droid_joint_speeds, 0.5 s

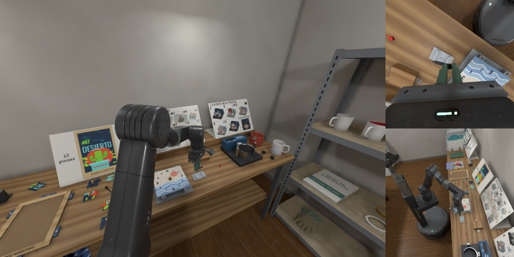R joints 63 42 70 -1 68 107, 261 -536 93, 0 -1 -100, -18 98 -1, 11. Torso joints 360. Base. Camera -109 -72 633, 59 -68 -44, -76 -65 0

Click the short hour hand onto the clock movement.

[-0.45, -0.17, 0.33, 0.01, -0.16, 0.85, 1.00, 0.000, 0.000, 0.000, 0.000]
